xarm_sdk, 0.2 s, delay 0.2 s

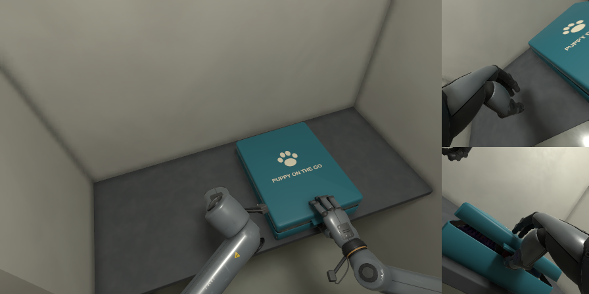R 457 -155 94, 73 -2 -68, 68 -2 73, 59, tips 17 9 124, 27 85 125, 6 85 125, -16 85 121. L 528 124 183, 0 0 -100, -100 2 0, 26, tips 17 -26 124, 25 -68 125, 6 -68 125, -13 -40 67. Base. Camera 150 202 930, 63 -16 -76, -34 -94 -9
right.set_servo_cartesian([456.6, -155.2, 94.3, 132.8, 0.0, 88.2])
right.set_gripper_position(522)
right.move_thumb(17.0, 9.3, 123.6)
right.move_index(27.0, 84.6, 124.9)
right.move_middle(5.6, 84.9, 124.6)
right.move_ring(-16.0, 84.7, 121.2)
left.set_servo_cartesian([528.3, 124.0, 183.4, -180.0, 0.1, -91.4])
left.set_gripper_position(228)
left.move_thumb(16.6, -25.7, 123.9)
left.move_index(25.4, -68.1, 124.6)
left.move_middle(5.6, -67.7, 124.6)
left.move_ring(-13.1, -39.9, 66.8)
base.move(0.0, 0.0, 0.0)

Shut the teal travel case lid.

right.set_servo_cartesian([456.2, -155.2, 84.6, 132.9, 0.1, 88.2])
right.set_gripper_position(529)
right.move_thumb(16.5, 8.4, 123.5)
right.move_index(26.7, 84.6, 124.9)
right.move_ring(-15.6, 85.0, 121.2)
left.set_gripper_position(227)
left.move_thumb(16.7, -25.4, 123.9)
left.move_index(25.2, -67.9, 124.5)
left.move_middle(5.6, -67.8, 124.6)
left.move_ring(-13.3, -39.9, 66.9)
